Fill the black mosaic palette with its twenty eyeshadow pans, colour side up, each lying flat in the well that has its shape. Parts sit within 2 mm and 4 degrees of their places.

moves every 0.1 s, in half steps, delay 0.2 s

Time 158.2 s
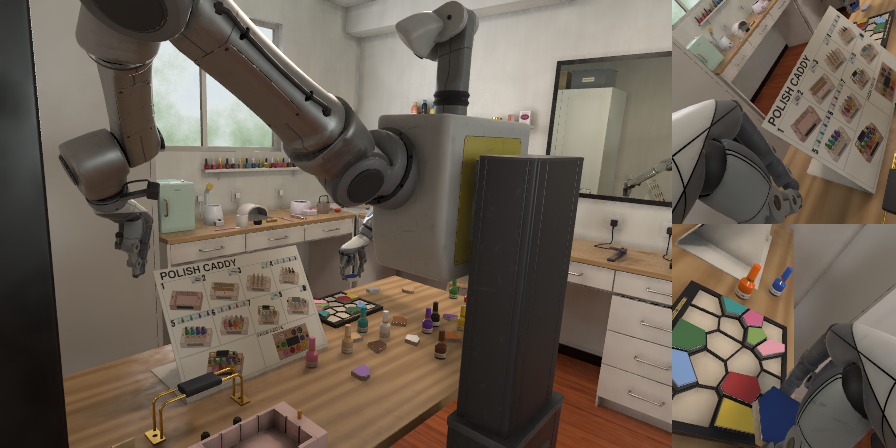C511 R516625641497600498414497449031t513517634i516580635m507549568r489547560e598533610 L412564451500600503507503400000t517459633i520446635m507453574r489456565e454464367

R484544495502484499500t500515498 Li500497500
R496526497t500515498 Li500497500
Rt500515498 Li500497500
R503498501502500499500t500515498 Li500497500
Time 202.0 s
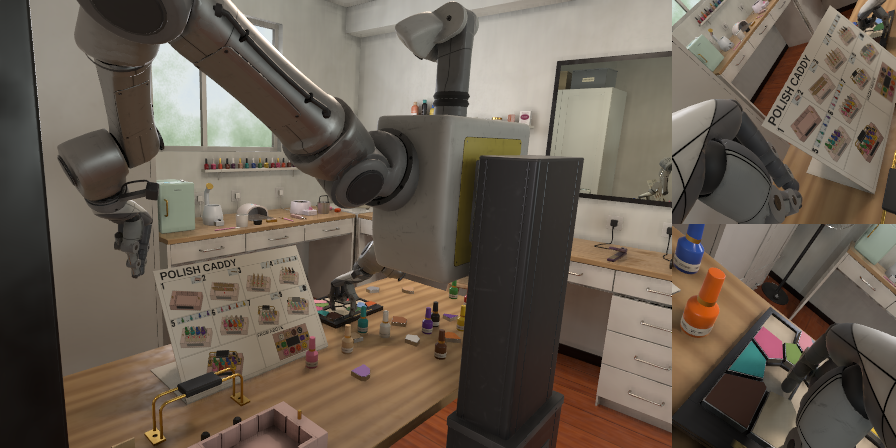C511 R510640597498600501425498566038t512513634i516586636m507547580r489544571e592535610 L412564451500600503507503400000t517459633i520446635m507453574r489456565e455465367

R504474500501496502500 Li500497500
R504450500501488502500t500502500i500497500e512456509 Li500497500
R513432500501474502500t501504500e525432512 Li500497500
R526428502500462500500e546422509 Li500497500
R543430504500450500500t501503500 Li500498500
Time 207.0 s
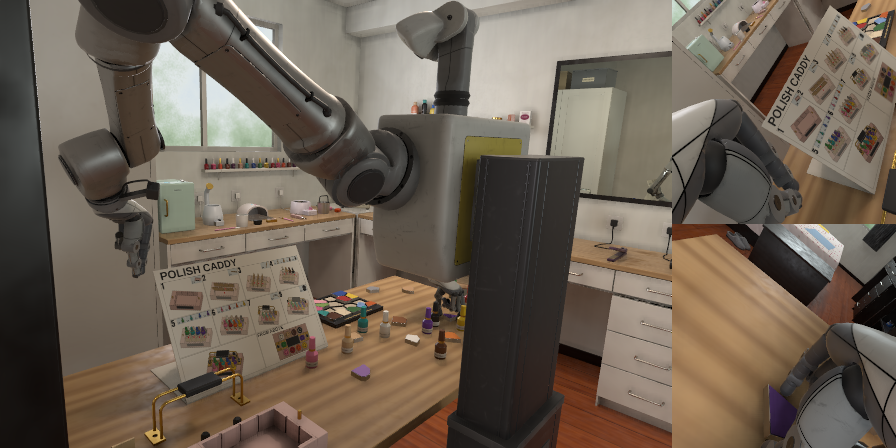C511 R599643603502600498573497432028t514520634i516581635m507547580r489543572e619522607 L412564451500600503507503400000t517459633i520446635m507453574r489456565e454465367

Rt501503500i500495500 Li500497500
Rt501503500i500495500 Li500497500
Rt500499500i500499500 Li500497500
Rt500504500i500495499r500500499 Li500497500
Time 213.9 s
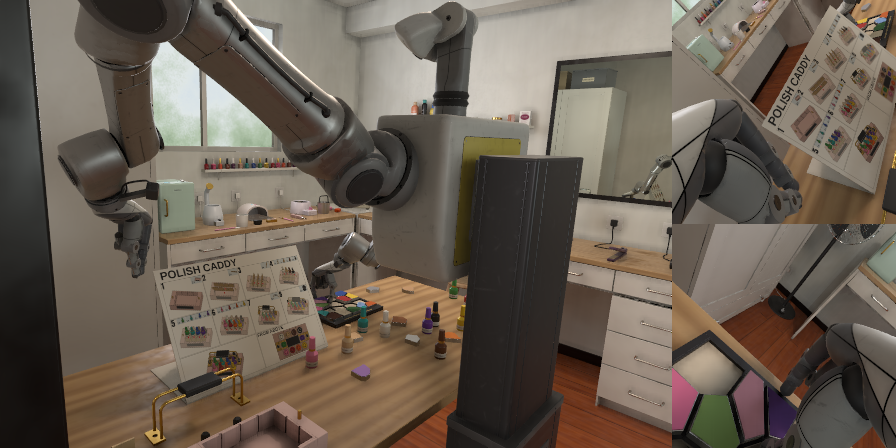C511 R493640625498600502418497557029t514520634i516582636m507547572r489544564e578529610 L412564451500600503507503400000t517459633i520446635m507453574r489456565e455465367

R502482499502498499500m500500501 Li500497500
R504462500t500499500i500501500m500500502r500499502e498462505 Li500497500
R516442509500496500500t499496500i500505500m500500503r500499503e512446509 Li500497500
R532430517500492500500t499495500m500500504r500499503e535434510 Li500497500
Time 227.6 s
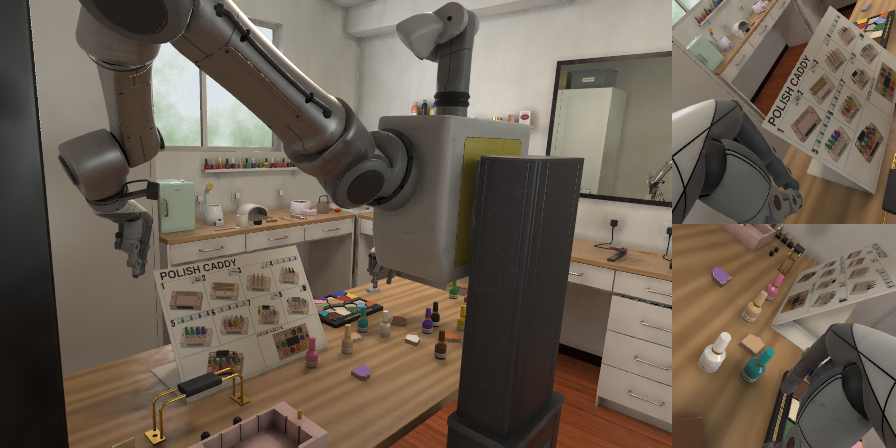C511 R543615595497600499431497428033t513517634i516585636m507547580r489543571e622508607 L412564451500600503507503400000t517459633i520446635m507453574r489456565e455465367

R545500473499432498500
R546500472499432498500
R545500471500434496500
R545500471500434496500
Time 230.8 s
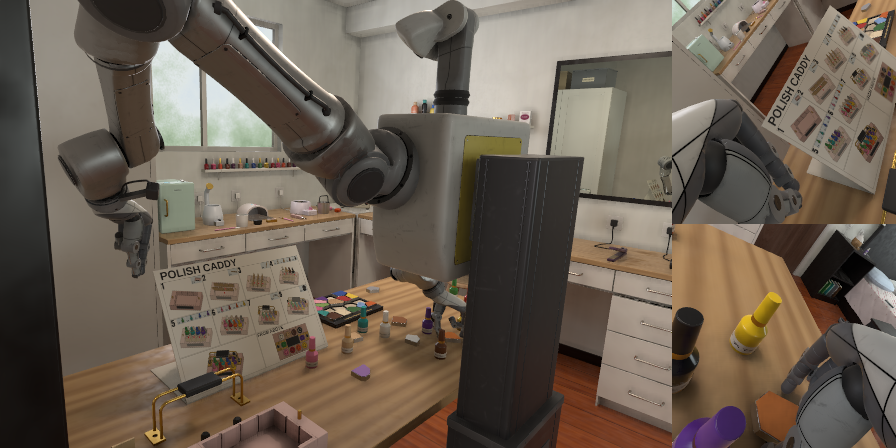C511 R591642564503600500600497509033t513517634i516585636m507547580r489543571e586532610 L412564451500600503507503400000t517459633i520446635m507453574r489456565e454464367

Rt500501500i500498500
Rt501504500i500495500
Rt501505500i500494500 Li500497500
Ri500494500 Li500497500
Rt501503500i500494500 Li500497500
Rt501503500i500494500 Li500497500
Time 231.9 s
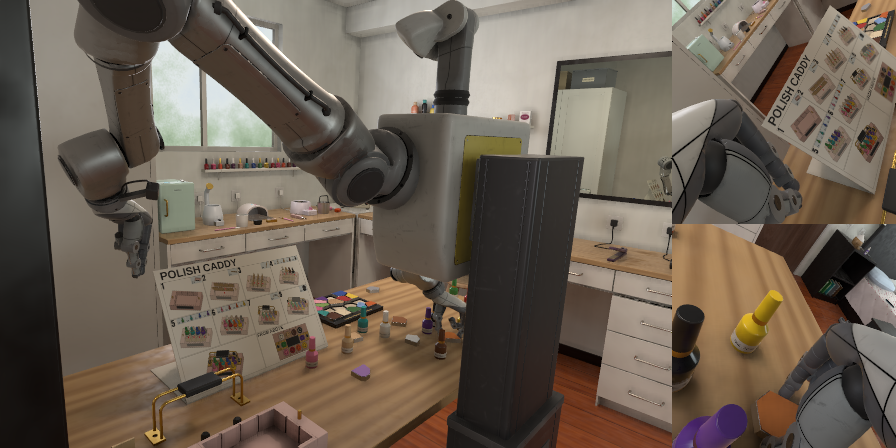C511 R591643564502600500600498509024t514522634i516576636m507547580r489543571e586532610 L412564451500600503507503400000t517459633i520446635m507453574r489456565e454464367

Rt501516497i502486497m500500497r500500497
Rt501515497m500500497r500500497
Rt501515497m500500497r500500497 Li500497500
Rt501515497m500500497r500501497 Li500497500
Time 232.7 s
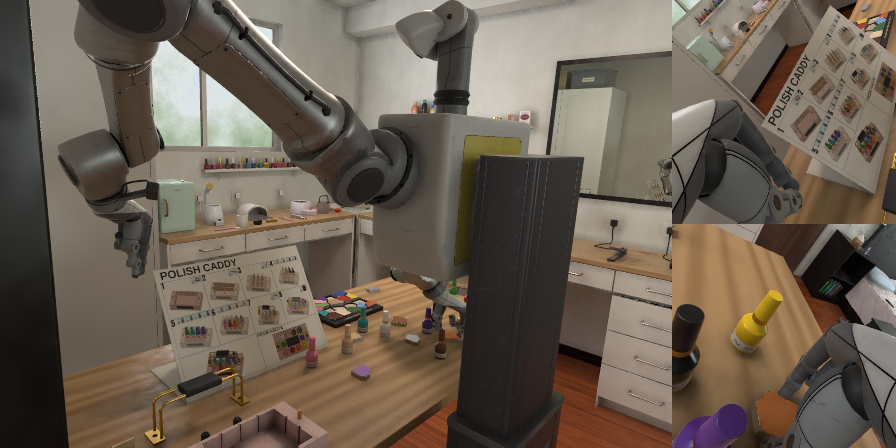C511 R591642564502600500600498509022t514523634i517575635m507547572r489544563e586532610 L412564451500600503507503400000t517459633i520446635m507453574r489456565e454464367

R489424506500528500500t501515497e536428512 Li500497500
R475422516500540500500t501515497r500502499 Li500497500
R458424523500550500500t501515497 Li500497500
R444440531500556500500t501515497 Li500497500
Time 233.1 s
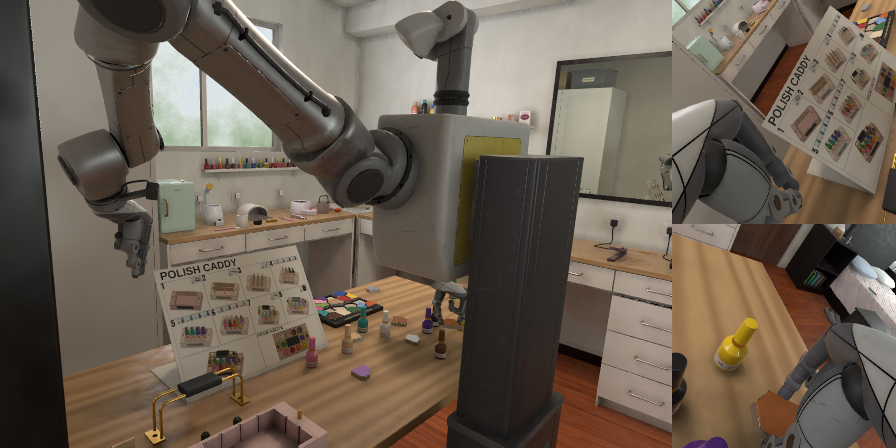C511 R589630564503600501600497496023t514523634i517575635m507548568r489545561e591521612 L412565451500600503507503400000t517459633i520446635m507453574r489456565e454465367

R433458536498560501500t501515497 Li500498500
R428476539498562501500t501515497
R428488539501562502500t501515497
R430496538501562502500t501515497
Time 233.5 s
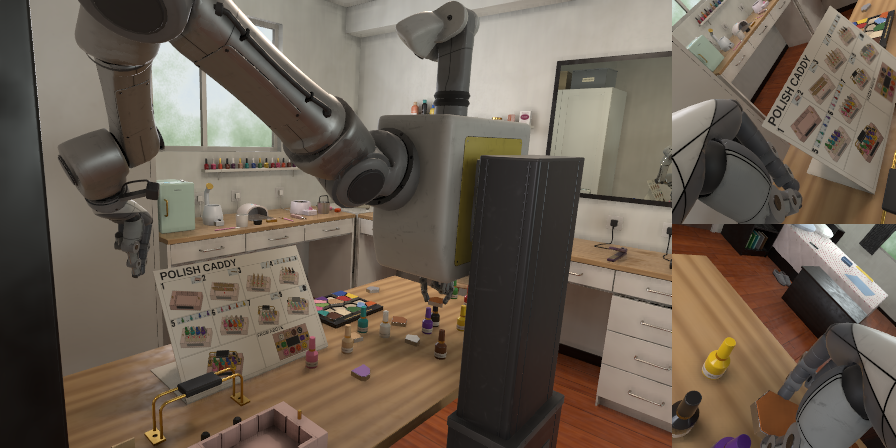C511 R578617571503600499590497456023t514523634i517575635m507548568r489547560e601509612 L412564451500600503507503400000t517459633i520446635m507453574r489456565e454465367

R429498537499564503500t501515497e504506500
R431500536499564503500t501515497e503508501
R433500536501564502500t501515497e503510501
R433500536501566502500t501515497
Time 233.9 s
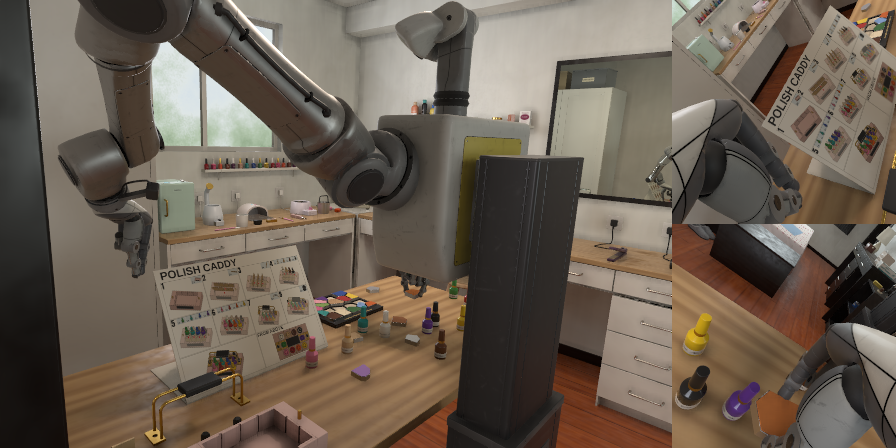C511 R562615580503600498560497420023t514523634i517575635m507548568r489547560e602509612 L412564451500600503507503400000t517459633i520446635m507453574r489456565e455465367

R432500537501566502500t501515497i501486497
R433502536502564504500t501515497
R432500535502564504500t501515497 Li500497500
R431500536501564502500t501515497 Li500497500
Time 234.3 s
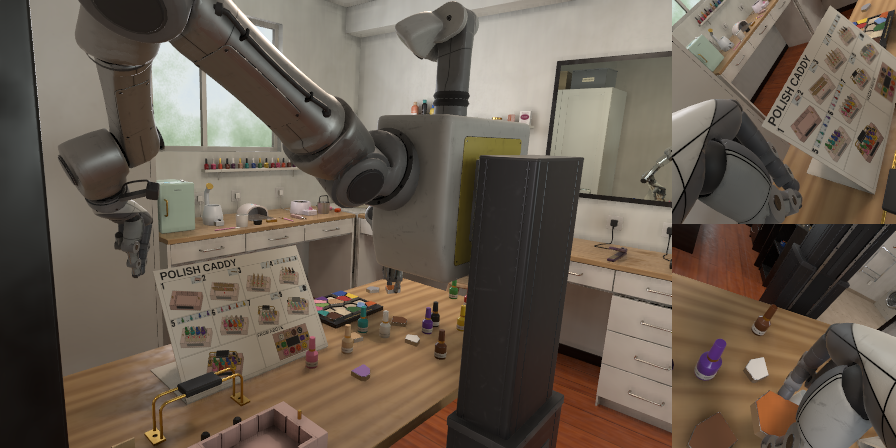C511 R547615588502600497516497401023t514523634i517575635m507548568r489547560e603512612 L412564451500600503507503400000t517459633i520446635m507453574r489456565e455465367

R430500538501564502500t501515497 Li499497500
R428504539502564504500t501515497 Li499497500
R427510538502564504500t501515497 Li500497500
R425522539501562502500t501515497 Li500497500
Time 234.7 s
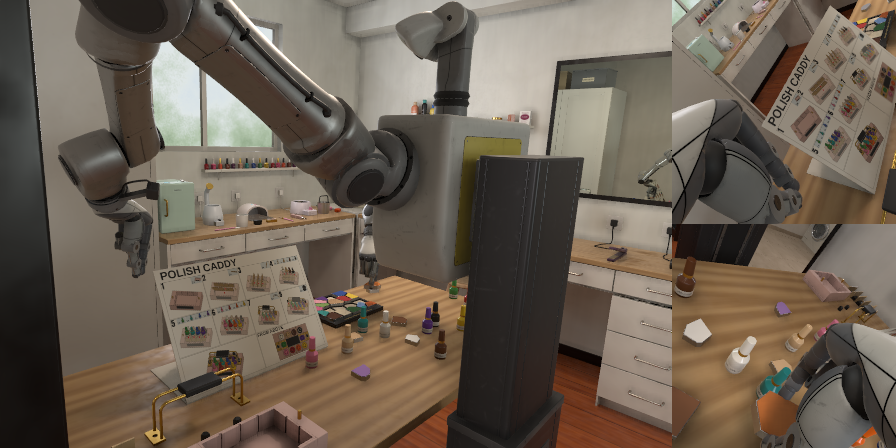C511 R532615597501600497469497405023t514523634i516575635m507548568r489547560e603515612 L412564451500600503507503400000t517459633i520446635m507453574r489456565e455465367

R427534538501558502500t501515497 Li500497500
R439552531502552504500t501515497 Li500497500
R456566524504546503500t501515497 Li500497500
R475568513504536503500t501515497i502485496 Li500497500
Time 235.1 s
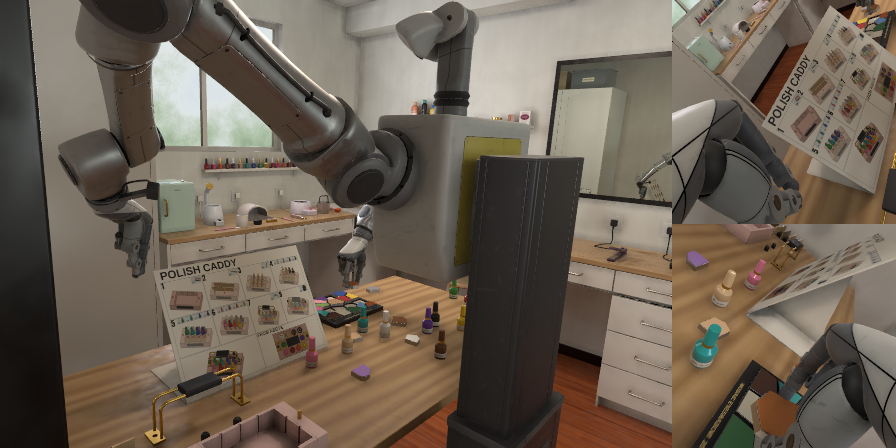C511 R516620605500600497430497429023t514523634i516575635m507548568r489547560e599521612 L412564451500600503507503400000t517459633i520446635m507453574r489456565e455465367

R489558506502526504500t501515497 Li500497500
R498536501501514502500t501515497 Li500498500
R502514499503506501500t501515497
Rt501515497
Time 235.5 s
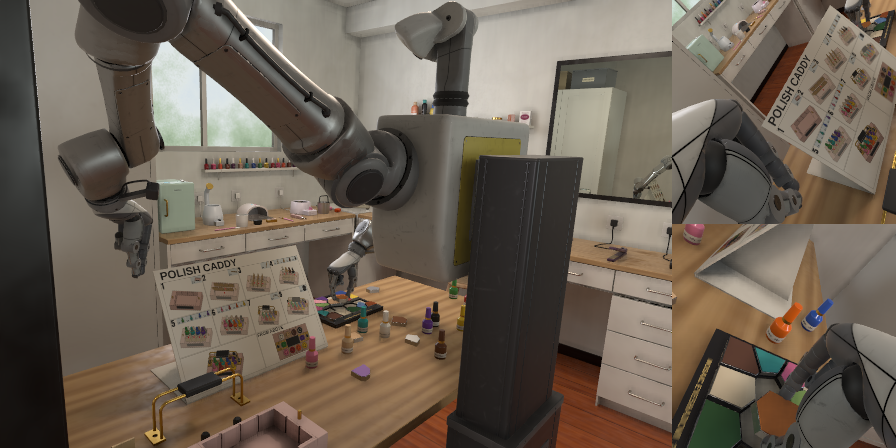C511 R509633609499600497413497450023t514523634i516575635m507548568r489547560e596532610 L412564451500600503507503400000t517459633i520446635m507453574r489456565e455465367

Rt501515497 Li500497500
Rt501515497 Li500497500
R502502499501498502500t500515497 Li500497500
R499504498t500515497 Li500497500
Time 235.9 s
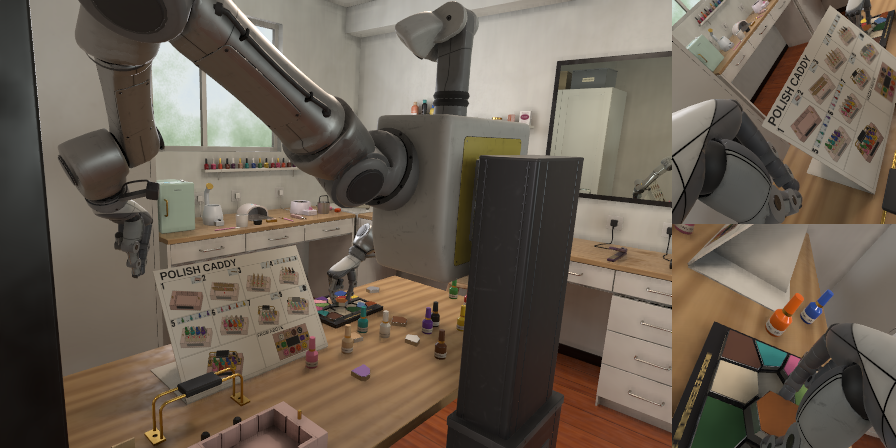C511 R509635609498600498412498453023t514523634i516575635m507548568r489547560e596533610 L412564451500600503507503400000t517459633i520446635m507453574r489456565e455465367

R499508498501498502500t500515497 Li500497500
R499512498t500515497 Li500497500
R502514499t500515497 Li499497500
R502512499t500515497 Li499497500
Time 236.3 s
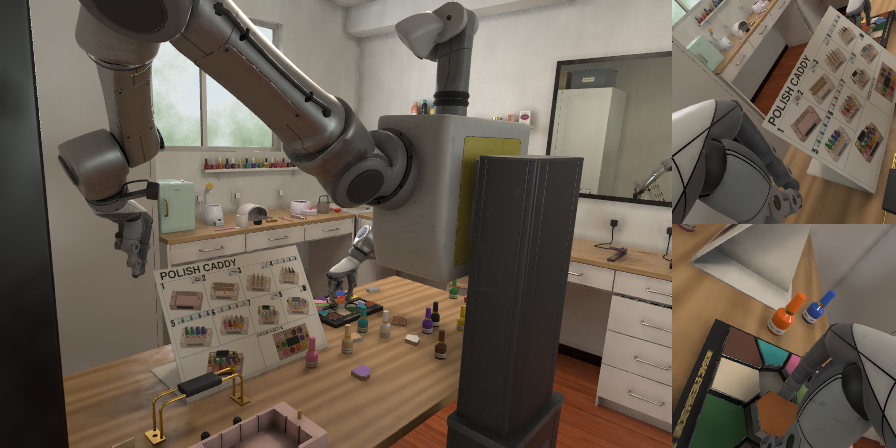C511 R508637609497600499413497451023t514523634i516575635m507548568r489547560e596534610 L412564451500600503507503400000t517459633i520446635m507453574r489456565e455465367

R502508499t500515497 Li500498500
R502506499t500513498i502488498
Rt500505499i501495499
Rt500499500i499500500 Li500497500
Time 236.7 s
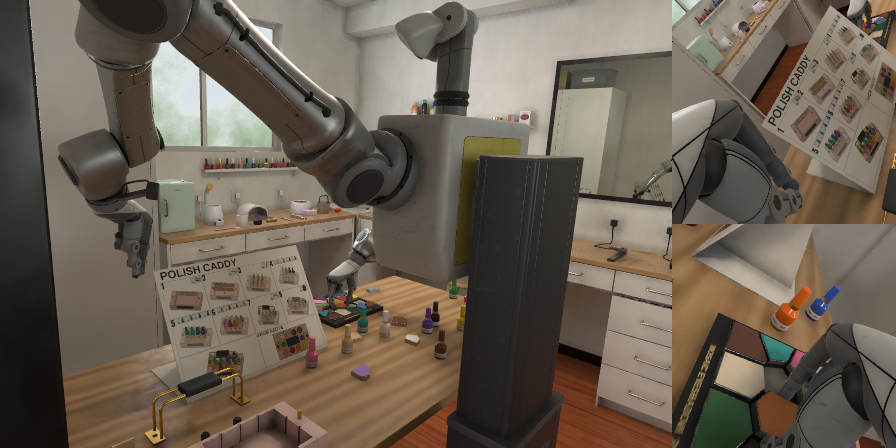C511 R508639609497600499413497451023t514523634i516575635m507548568r489547560e595537609 L412564451500600503507503400000t517459633i519446635m507453574r489456565e455465367

Ri500501500 Li500497500
Li500497500
Rt500499500i500501500 Li500497500
Rt500498500i500502500 Li500497500
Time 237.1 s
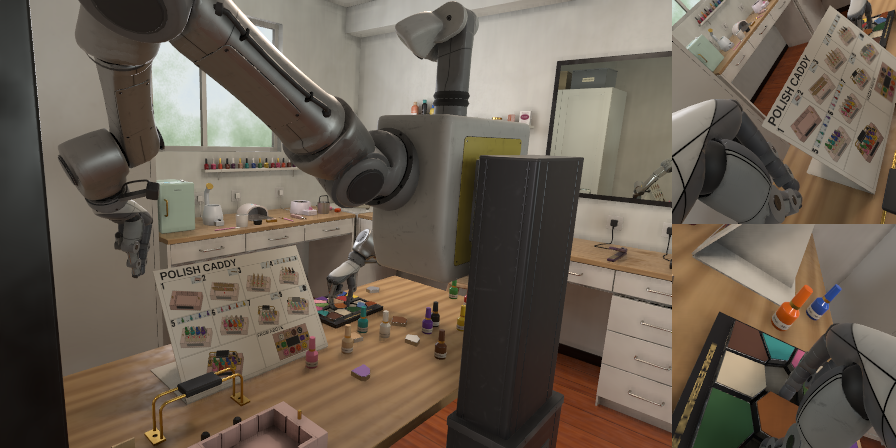C511 R508640609497600499413497451025t514521634i516576636m507548568r489547560e595537609 L412564451500600503507503400000t517459633i520446635m507453574r489456565e455465367

Rt500496500i500504500 Li499497500
Rm500500501r500499501 Li499497500
Rt500499500i500504500m500499506r500498505 Li500497500
Rt500502500m500498508r500497507 Li500498500
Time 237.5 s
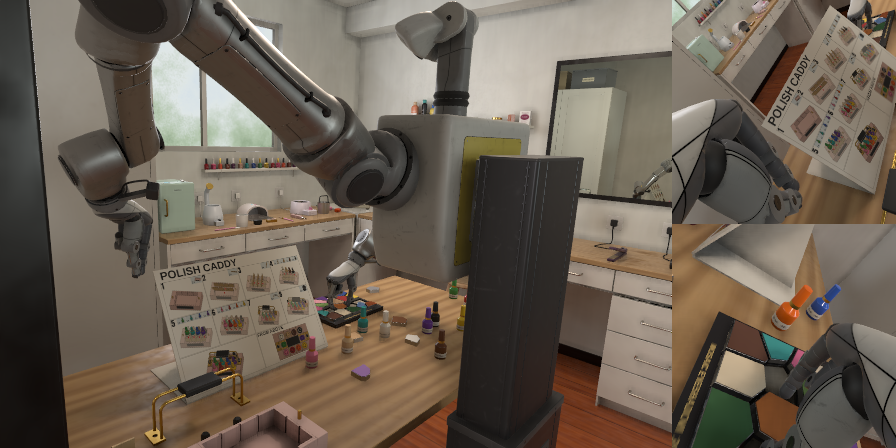C511 R508640609497600499413497451030t513518634i516580636m507548568r489547560e595537609 L412564451500600503507503400000t517459633i520446635m507453574r489456565e455465367

Rm500499508r500498507
Rm499500506r500499506
Li500497500
Li500497500
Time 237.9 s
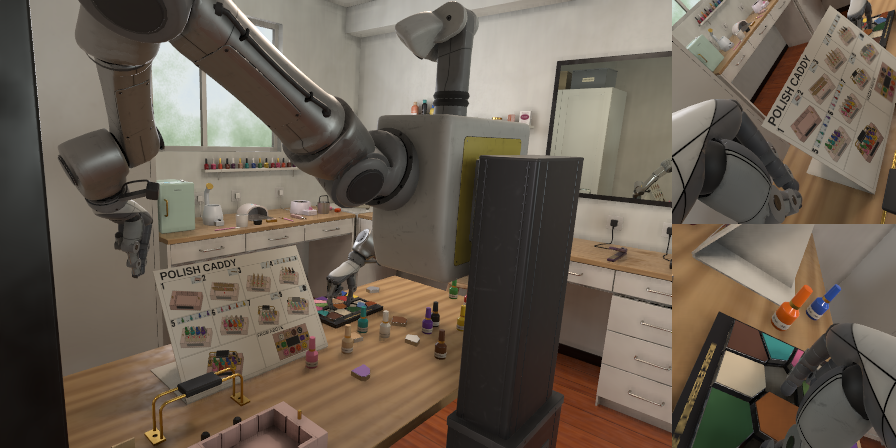C511 R508640609497600499413497451030t513519634i516582636m507546576r489544567e595537609 L412564451500600503507503400000t517459633i520446635m507453574r489456565e455465367

R502496499m500500501r500500501 Li500497500
R502480499500498500500 Li500497500
R504458498500494500500t500499500 Li500497500
R503436489500488500500t499497500i500502500 Li500497500
R505422479500480500500 Li500497500
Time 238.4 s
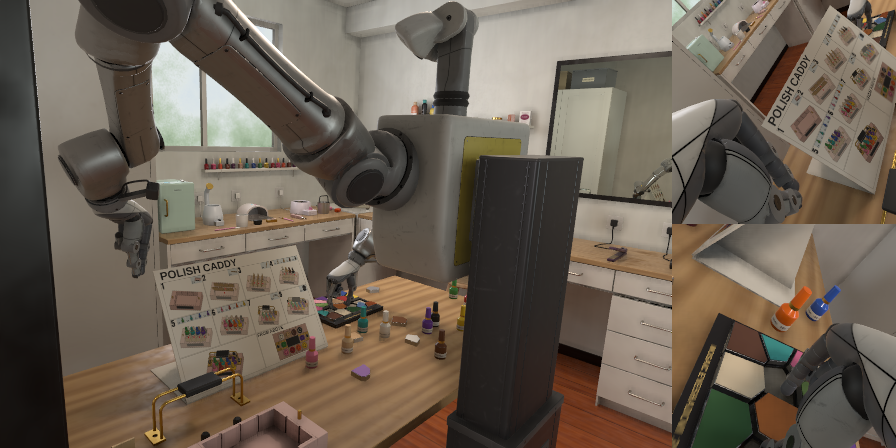C511 R508638609497600499413497451029t513519634i516583636m506547580r489544571e595536609 L412564451500600503507503400000t517459633i520446635m507453574r489456565e455465367

R509422458499472498500 Li500497500
R513430436499466498500 Li500497500
R515448419499460498500e482454505 Li500498500
R518466408499456498500
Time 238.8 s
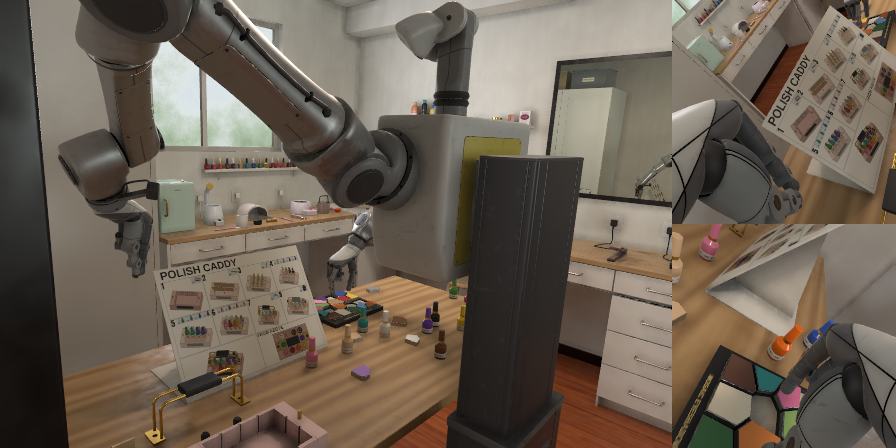C511 R509623604498600499421498439033t513517634i516585636m506547580r489544571e597524612 L412564451500600503507503400000t517459633i520446635m507453574r489456565e455465367

R518482404497452499500
R518494404497450499500
R518498404499450498500
R517498402499450498500
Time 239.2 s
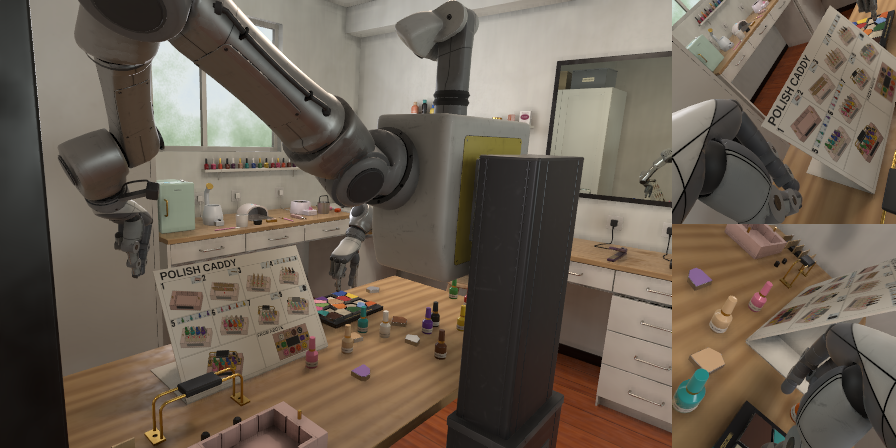C511 R512615585498600499444498417033t513516634i516585636m506547580r489544571e593516612 L412565451500600503507503400000t517459633i520446635m507453574r489456565e454464367

R517498402499448498500
R520500403499446498500 Li500497500
R518500404497448499500 Li500497500
R519498405497448499500 Li500497500
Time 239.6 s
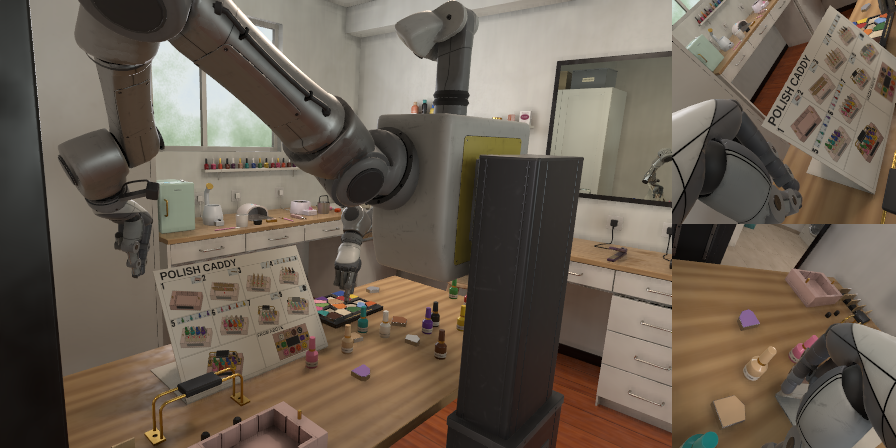C511 R515615565499600499479498402033t513516634i516585636m506547580r489544571e582516612 L412564451500600503507503400000t517459633i520446635m507453574r489456565e454464367

R519498405499448498500 Li499497500
R518498404499450498500 Li499497500
R519500401499452498500 Li500497500
R519502401500454500500e394510453 Li500497500
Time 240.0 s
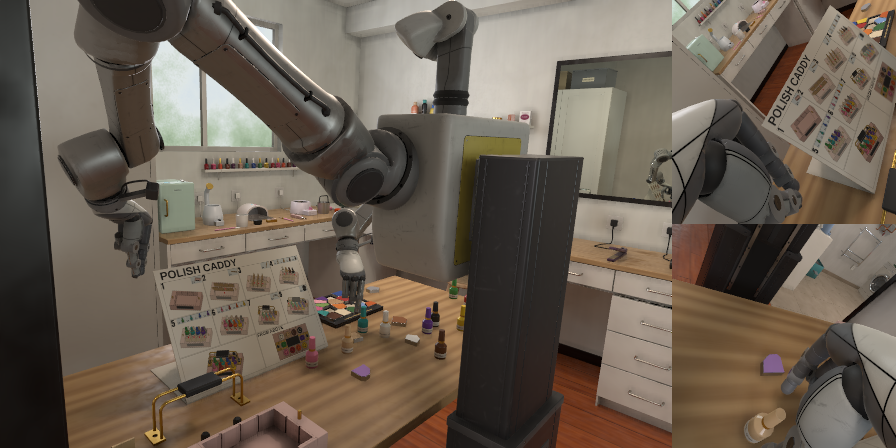C511 R518615544500600498518498402033t513516634i516585636m506547580r489544571e565517610 L412564451500600503507503400000t517459633i520446635m507453574r489456565e454464367

R520514403500456500500e394518444 Li500497500
R520526407500458500500e399528437 Li500498500
R516542421500464500500
R512558439499470498500
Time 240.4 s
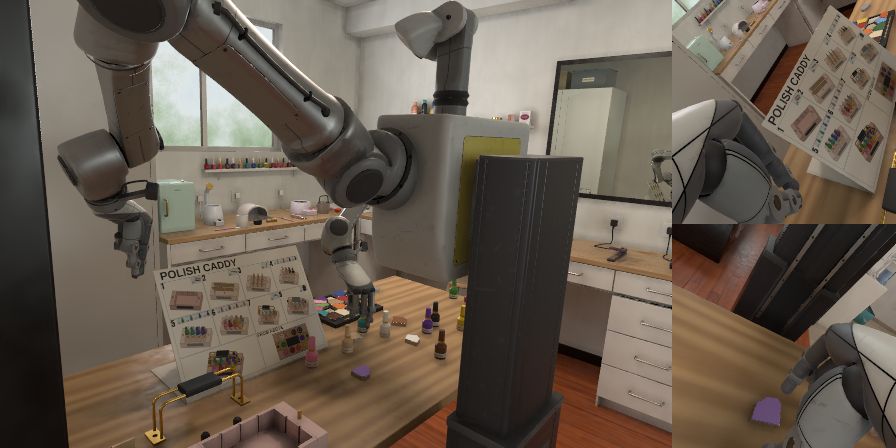C511 R520617522501600498551498414033t513516634i516585636m506547580r489544571e542519600 L412565450500600503507503400000t517459633i520446635m507453574r489456565e455464367

R511562462497478499500 Li500497500
R507552483498486501500 Li500497500
R504532495501492502500 Li500497500
Li500497500
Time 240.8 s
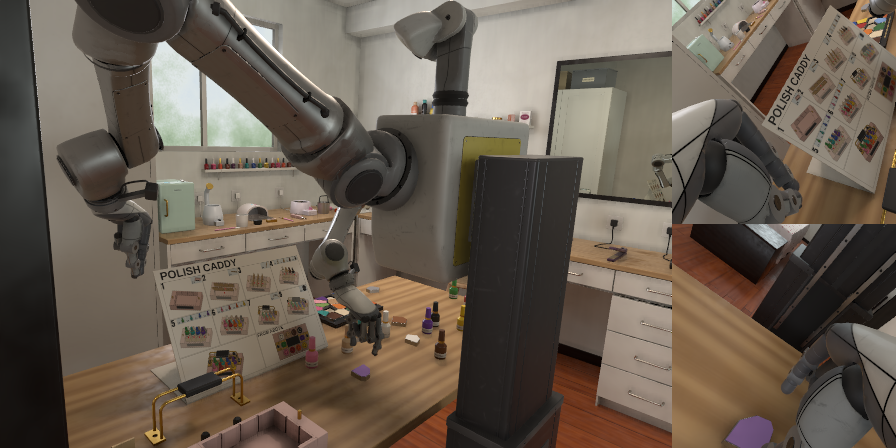C511 R522628508503600498570497429033t513516634i516585636m506547580r489544571e527530588 L411565450500600503507503400000t517459633i520446635m507453574r489456565e455464367

Li500497500
Li500497500
R502500499 Li500497500
R502510499498502501500 Li500497500
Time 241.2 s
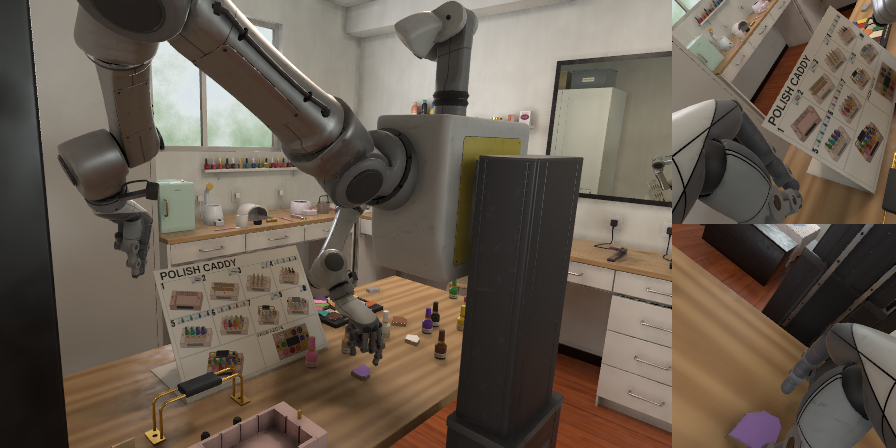C511 R523633508502600499573498431033t513516634i516585636m506547580r489544571e526533586 L412564451500600503507503400000t517459633i520446635m507453574r489456565e455464367

R501520502 Li499497500
R501528502500502500500 Li499497500
R500534500500502500500 Li500498500
R502532499
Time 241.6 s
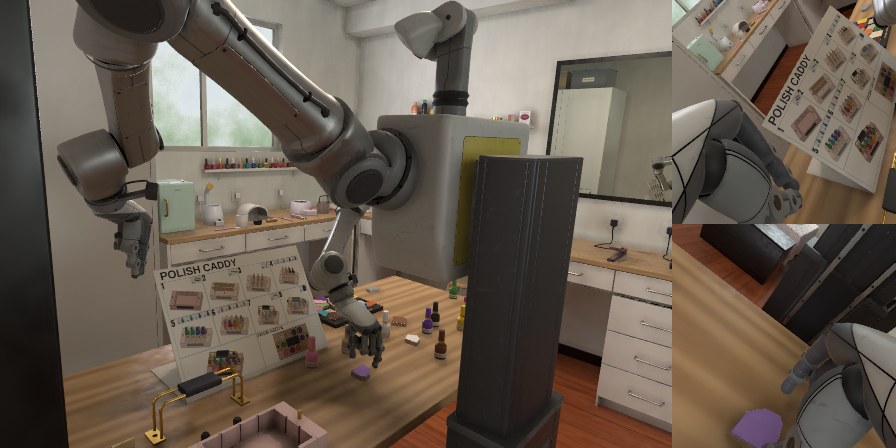C511 R522635508502600498572497431033t513516634i516585636m506547580r489544571e527535586 L412565450500600503507503400000t517459633i520446635m507453574r489456565e455464367

R503526501
R503514501 Li500497500
Li500497500
Li500497500
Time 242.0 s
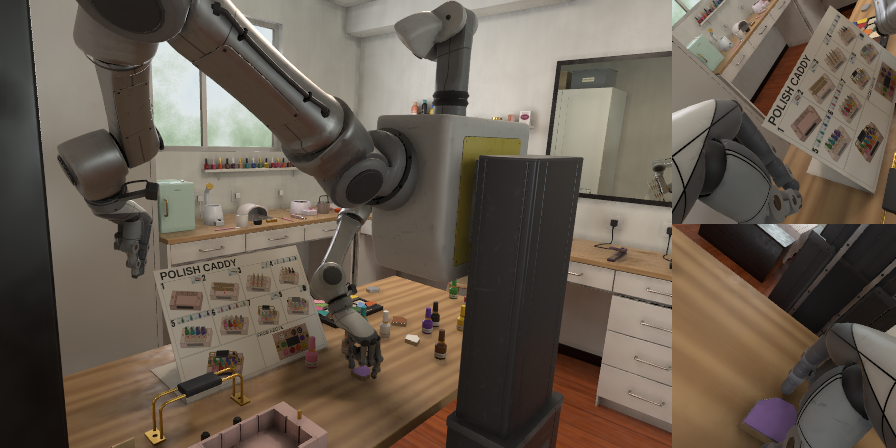C511 R522642508502600498571497430033t513516634i516585636m506547580r489544571e528541584 L412565450500600503507503400000t517459633i520446635m507453574r489456565e455464367

Rt500503500i500496500 Li500497500
Rt501505500i500494500 Li500497500
Rt501505500i500494500 Li499497500
Rt501504500i500494500 Li499497500
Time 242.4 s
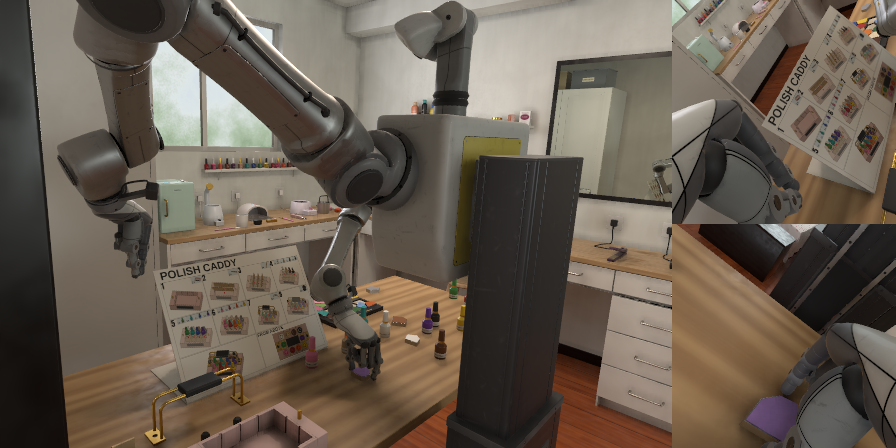C511 R522643508502600498571497430031t513518634i516583636m506547580r489544571e528541584 L412565450500600503507503400000t517459633i520446635m507453574r489456565e455464367

Rt501503500i500494500 Li500498500
Rt501503500i500493500
Ri500495499
Rt500509498i501491497m500500498r500500498 Li500497500
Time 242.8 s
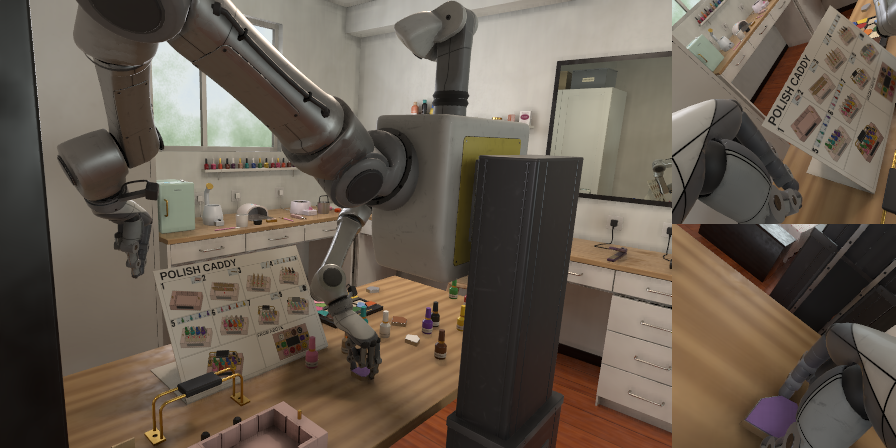C511 R522643508502600498571497430024t514522634i516578636m507547580r489544571e528541584 L412565450500600503507503400000t517459633i519446635m507453574r489456565e455464367

Rt501515497i502486496m500500496r500500497 Li500497500
Rt501515497r500500497 Li500497500
R502500499t501515497i501486497m500500497r500500497 Li500497500
Rt501515497m500500497r500500497 Li500497500
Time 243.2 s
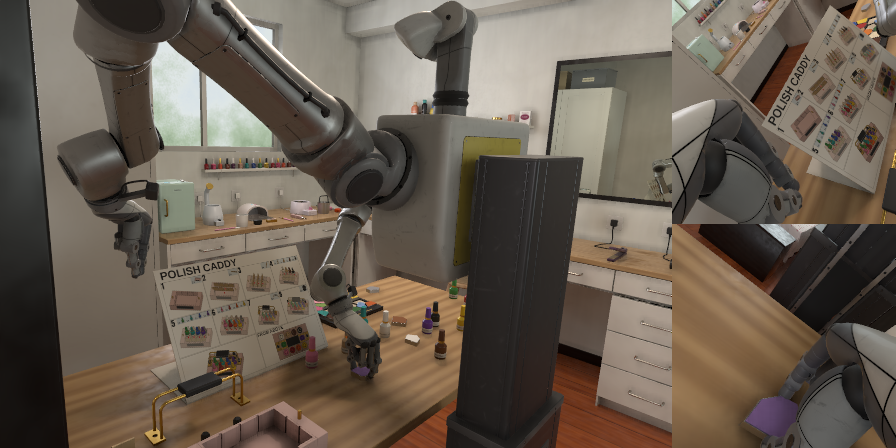C511 R522643508502600498571497430023t514522634i517575635m507547577r489544569e528541584 L412565450500600503507503400000t517459633i520446635m507453574r489456565e455464367

Rt501515497m500500497r500500497 Li499497500
Rt501514497m500500497r500500497 Li499497500
Rt501514497m500500497r500501497 Li500497500
R503490501t501514498m500500497r500501497 Li500498500
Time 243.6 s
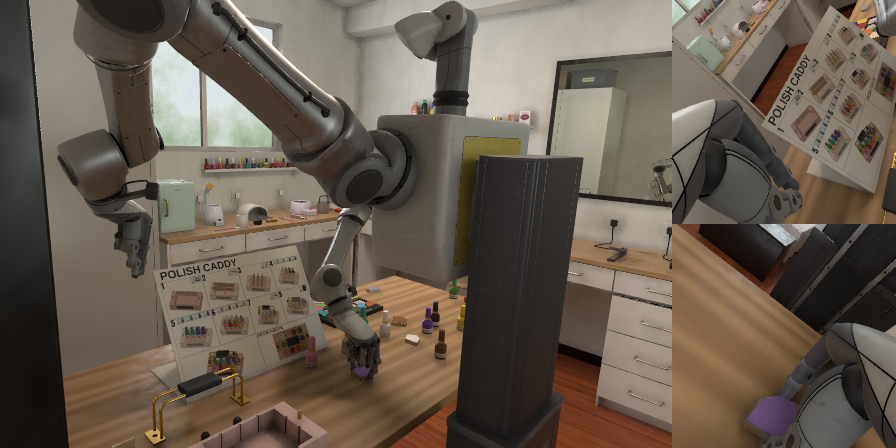C511 R522643508502600498571497430022t514523634i516576635m507547573r489544565e528541584 L412565450500600503507503400000t517459633i520446635m507453574r489456565e455464367

R503468501500502500500t501514498m500500497
R502446504500506500500t501514497m500501498r500501498
R502424512500512500500t501515497m500501498 Li500497500
R504414528498518501500t501515497m500502499r500501499 Li500497500
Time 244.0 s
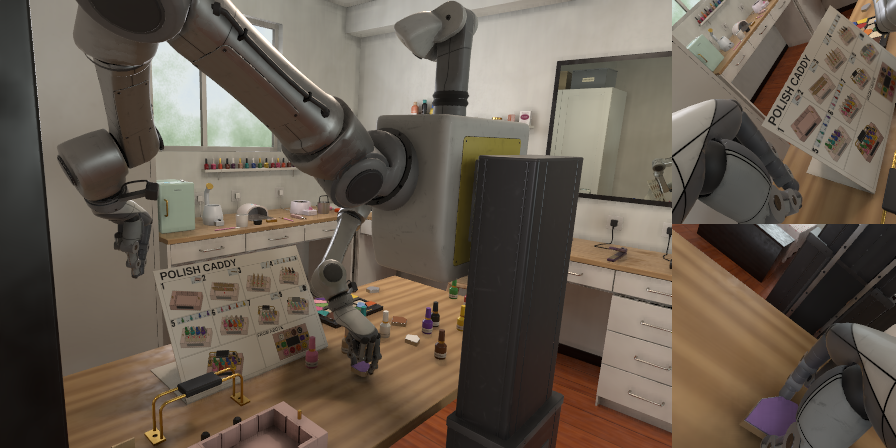C511 R522640508502600498571497430022t514523634i516575635m507547570r489545562e527539585 L412565451500600503507503400000t517459633i520446635m507453574r489456565e455464367

R504418550500524500500t500514497r500501499 Li500497500
R503430572500528500500t500514497 Li500497500
R502450588499530498500t500514497i503485497 Li500497500
R504470598499534498500t500514497 Li500497500
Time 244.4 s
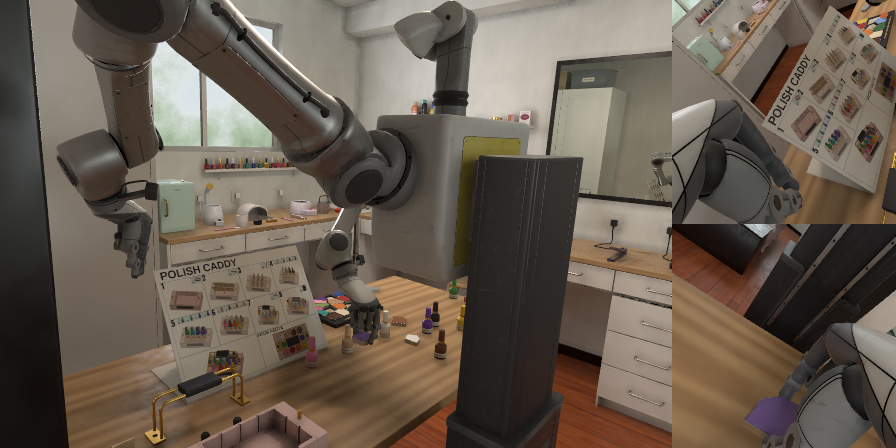C511 R522621516501600498559498419023t514523634i516575635m507549568r489546560e534525595 L412565450500600503507503400000t517459633i520446635m507453574r489456565e455464367

R504486603500536500500t500514497 Li500497500
R505496605500536500500t500515497 Li500497500
R506500606500538500500t500515497 Li500497500
R505502605500540500500t500515497 Li500498500
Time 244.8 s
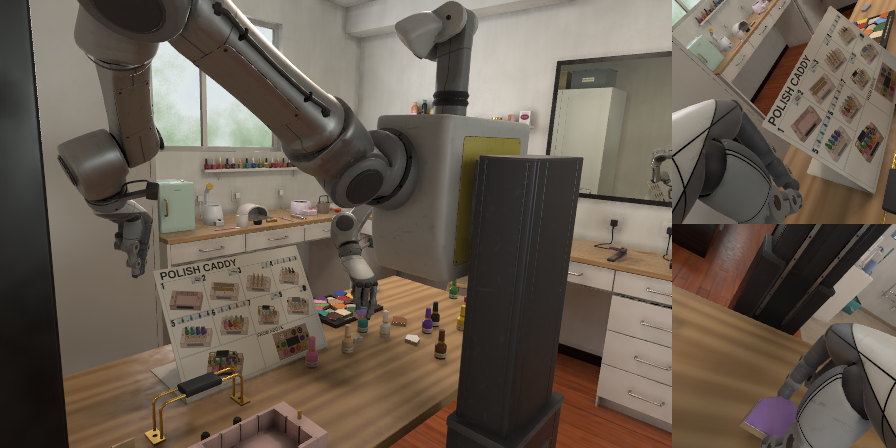C511 R523615537500600497537497407023t514522634i517575636m507549568r489546560e557517607 L412564451500600503507503400000t517459633i520446635m507453574r489456565e455464367

R502500604500540500500t500515497
R502500604502540499500t500515497
R505500605503540501500t500515497
R504500603501540502500t500515497
